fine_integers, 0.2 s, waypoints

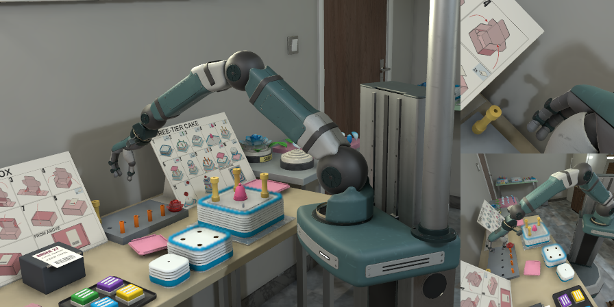R 506 -577 943, 7 -11 -99, 60 -79 13, 35, tips 15 22 124, 24 72 125, 6 73 126. Base. Camera 622 1074 1413, -26 -93 -25, -96 28 -5
50553,-57691,94277,28581,9556,526,3535,1489,2191,12447,2399,7202,12519,631,7251,12559,0,0,0

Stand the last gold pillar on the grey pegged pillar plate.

59342,-59871,89461,28212,10444,671,3533,1479,2203,12447,2396,7237,12515,630,7242,12560,22,0,3
